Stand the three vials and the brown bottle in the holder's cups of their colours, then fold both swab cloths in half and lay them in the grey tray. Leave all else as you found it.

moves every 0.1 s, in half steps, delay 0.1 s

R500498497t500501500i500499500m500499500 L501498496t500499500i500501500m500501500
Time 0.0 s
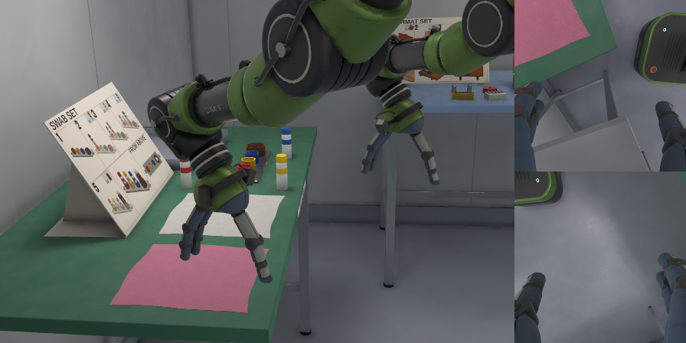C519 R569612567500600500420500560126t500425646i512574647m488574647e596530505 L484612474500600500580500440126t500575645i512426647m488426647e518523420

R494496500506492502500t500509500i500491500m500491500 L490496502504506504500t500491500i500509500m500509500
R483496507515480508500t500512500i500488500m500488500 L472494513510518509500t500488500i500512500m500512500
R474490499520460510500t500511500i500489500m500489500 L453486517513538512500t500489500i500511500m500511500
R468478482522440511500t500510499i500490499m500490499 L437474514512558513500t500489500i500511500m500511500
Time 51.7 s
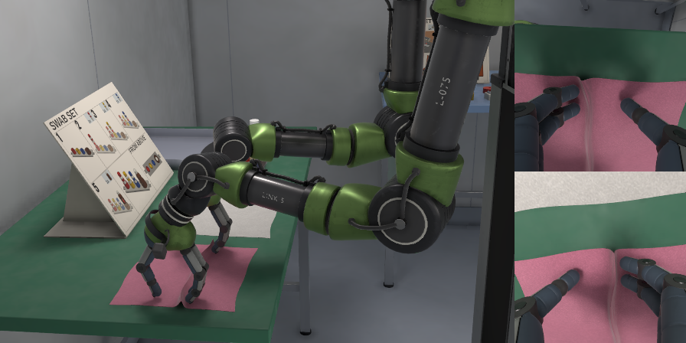C519 R465642556497600501598503481047t500467645i512531646m488531646e570590565 L457643507497600500402497520047t500533646i512468646m488469646e552588462

R500500500 L497500500
hold
hold
hold
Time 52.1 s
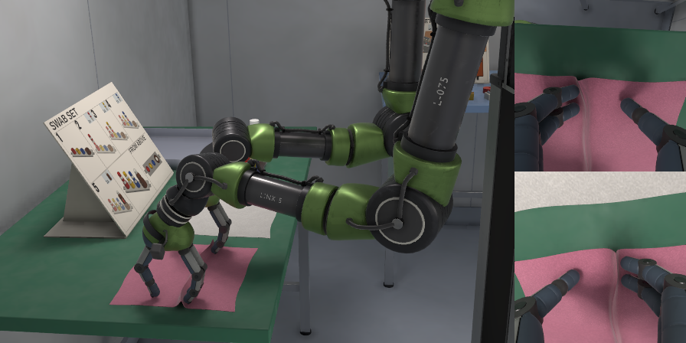C519 R465643556497600501598503481047t500467645i512532646m488532646e570590565 L456643508497600500402497520047t500533646i512468646m488469646e551588463

R501500499500500497500t500505500i500496500m500496500 L503500500500500497500t500495500i500505500m500504500
R504500498498500493500 L506502500498500493500
R505500497i500496500m500496500 Lt500495500m500504500
R507500498t500504500i500496500m500496500 L507500498t500494500i500505500m500504500
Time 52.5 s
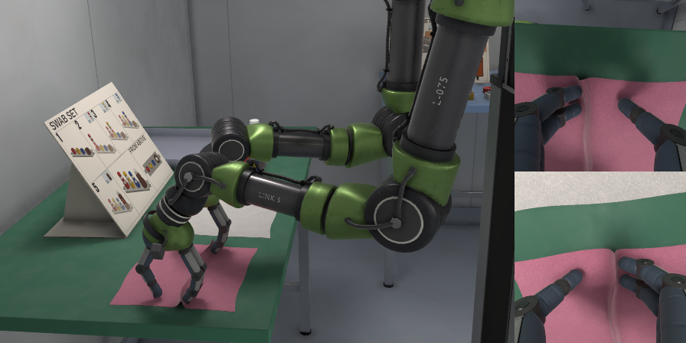C519 R465643556499600500598501481041t500471645i512529646m488529646e569590565 L457643508500600500402500520040t500529646i512471646m488472646e551588463

R507500498t500504500i500496500m500496500 L508500497t500495500m500504500
R510498498t500504500i500496500m500496500 L510498498t500495500i500504500m500504500
R510498498t500504500i500496500m500496500 Lt500495500i500504501m500504501
Rt500504500i500496500m500496500 L507498498t500495500i500504501m500504501
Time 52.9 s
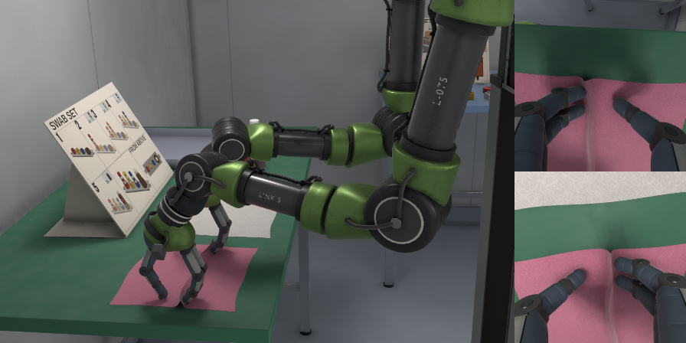C519 R467643556500600500598500481031t500476645i512524646m488524646e570590565 L458643507500600500402501520028t500522646i512476647m488476646e551588463

R507500498t500504500i500496500m500496500 L507500498t500495500i500505500m500505500
R507500498t500504500i500496500m500496500 L507500498t500495500i500506500m500506500
R510500498t500504500i500496500m500496500 L507500498t500495500i500506500m500506500
R510500498t500504500i500496500m500496500 L507500498t500495500i500506500m500505500
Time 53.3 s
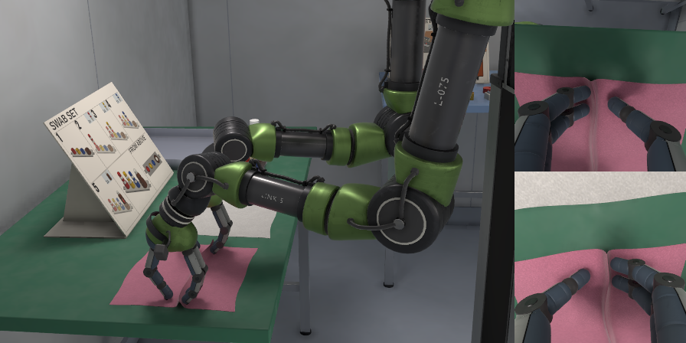C519 R468643556500600500598500481021t500481645i512519646m488519646e570590565 L459643507501600499402501520016t500516646i512482647m488482647e552588462

R510500498t500504500i500496500m500496500 L507500498t500495500i500506500m500506500
R507500498t500504500i500496500m500496500 L507500498t500495500i500507500m500506500
R507500498t500504500i500496500m500496500 L507500498t500494500i500507499m500506500
R507500498t500504500i500496500m500496500 L507502498t500494500i500507499m500506500
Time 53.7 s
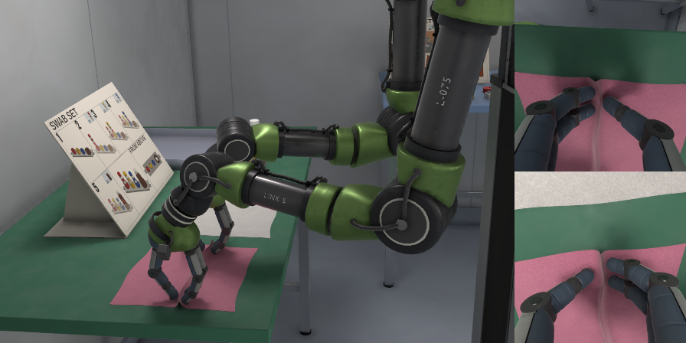C519 R469643555500600500598500481014t500485645i512515646m488515646e571590565 L460643507500600499402501520006t500511646i512487648m488488647e552588462

Rt500504500i500496500m500496500 Lt500494500i500507499m500506500
Rt500505500i500496500m500496500 Lt500494500m500506500
Rt500505500i500496500m500496500 Lt500494499i500507499m500507499
Rt500505500i500496500m500496500 Lt500497499i500503499m500505499
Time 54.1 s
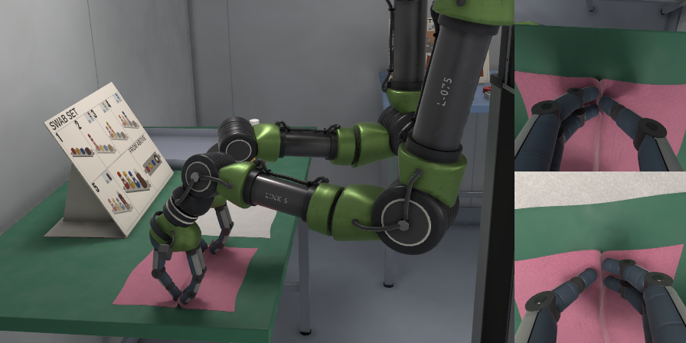C519 R469643555500600500598500481004t500489646i512510646m488510646e572590565 L460643507500600500402500520000t500507647i512491648m488493648e553588462

Rt500506500i500496501m500496501 Lt500491496i500507497m500507497
Ri500496500m500496500 L501502499t500486493i500511495m500511495
R503500500t500501499i500494500m500495500 L501500499t500483491i500514494m500514493
R503498500i500493499m500494499 L501496499t500484492
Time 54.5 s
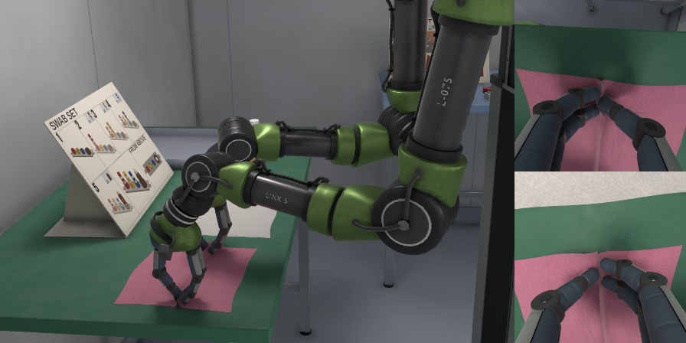C519 R469643555500600500598500481000t500491647i512508648m488508647e572590565 L460643507500600500402501520000t500505646i512492647m488493648e553588462

R503494500i500493499m500493499 L501492499m500513494
R500490500t500504499i500497499m500498499 L501488499i500512495
R500482500t500509496i500495497m500495497 L501484499
R503480500t500514494i500491495m500492495 L503480500
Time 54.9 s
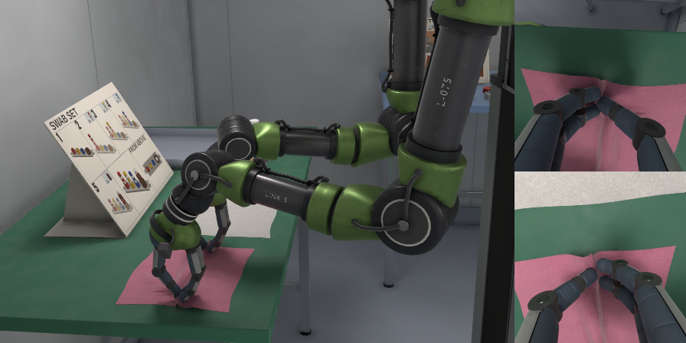C519 R469642555500600500598500481000t500489647i512505648m488505647e572590565 L460642507500600500402501520000t500505646i512492647m488494648e553588462

R503484500t500516492i500489494m500489494 L503484500
Rt500516493m500489495
hold
hold
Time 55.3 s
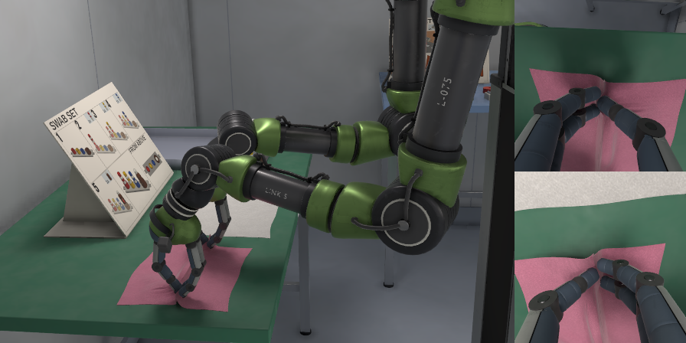C519 R469640555500600500598500481000t500490646i512505647m488506647e572590565 L460640507500600500402501520000t500505646i512492647m488494648e553588462

hold
hold
R503498500 L503498497
hold
hold
R501498501
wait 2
R503498500
R503488500 L503488500
R503468500 L503468500
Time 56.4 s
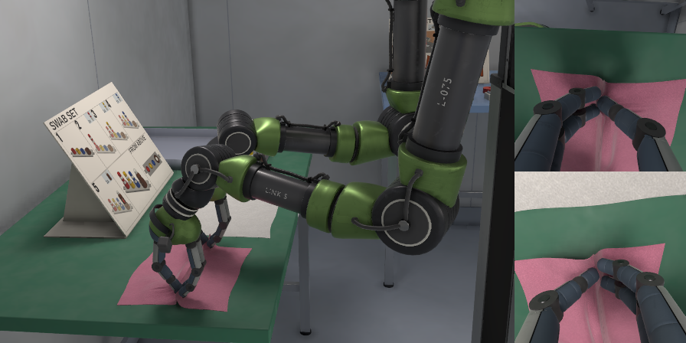C519 R470639555500600500598500481000t500490646i512505647m488506647e572590565 L460639507501600500402501520000t500505646i512492647m488494648e553588462

R503444500 L501444499
R503422500 L501422499
R501406499 L501406499
R499394499 L501392499
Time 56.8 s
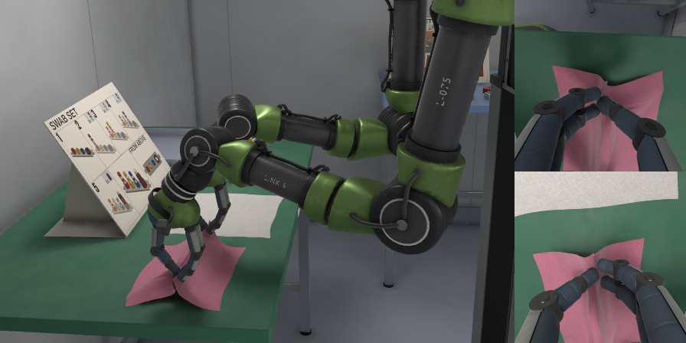C519 R470628555500600500598500481000t500490646i512505647m488506647e571590565 L461628507500600500402500520000t500505646i512492647m488494648e552588462

R490388496501500501500 L497388495501498501500
R477386490502498504500 L488386487502492504500
R451392480502496510500 L476394476502484510500
R420402469502494515500 L460402464502476515500
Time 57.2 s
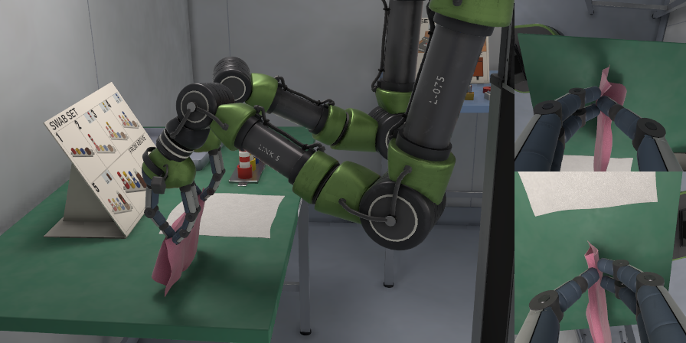C519 R467611554498600500598502481000t500490646i512505647m488506647e565590564 L459611506499600501402498517000t500505646i512492647m488494648e549587464

R394414460504492520500 L449416455501468520500
R378426451504492522500 L439428448500464524500
R382440452504492522500 L443442452499464523500
R404456458503492521500 L454456462498470520500
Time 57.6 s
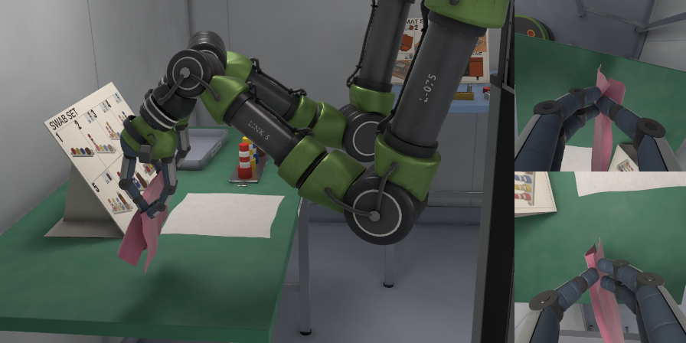C519 R449597547487599502598513486000t500490646i512505647m488506647e548588560 L450597498487599500401487499000t500505646i512492647m488494648e543586465

R436470473 L470470473498480514500
R468484485501498508500
L497492495
R500500500500500503500
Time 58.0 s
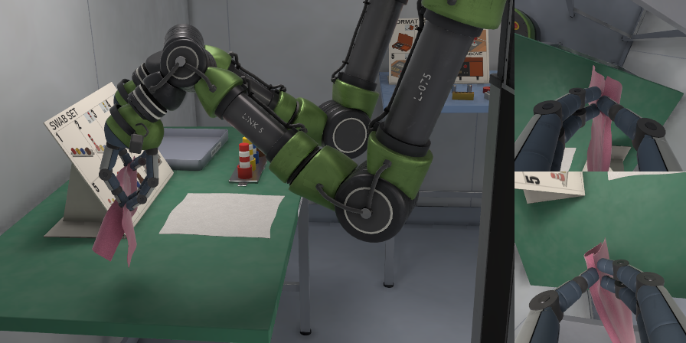C519 R437592543480598502597520489000t500490646i512505647m488506647e538585557 L444592494479598498403479488000t500505646i512492647m488494648e540585466

hold
hold
hold
hold
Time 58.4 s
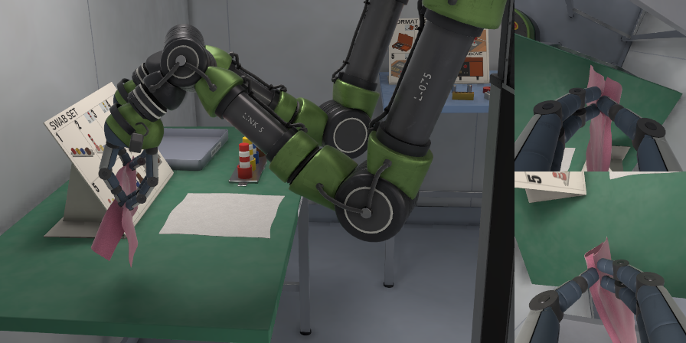C519 R437591543479598502597521489000t500490646i512505647m488506647e538585557 L444592494479598497403479488000t500505646i512492647m488494648e540585466

hold
hold
hold
hold
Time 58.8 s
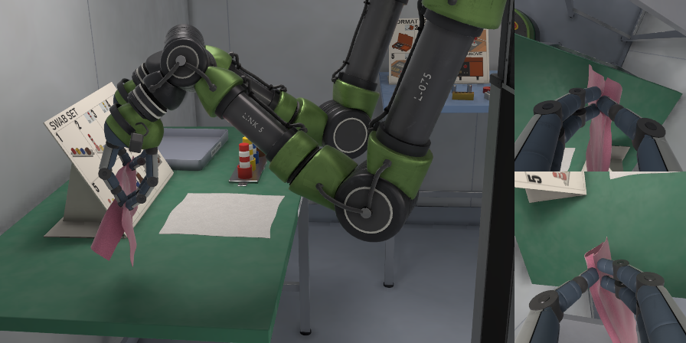C519 R437591543479598502597521489000t500490646i512505647m488506647e538585557 L444592494479598497403479488000t500505646i512492647m488494648e540585466

hold
hold
hold
hold
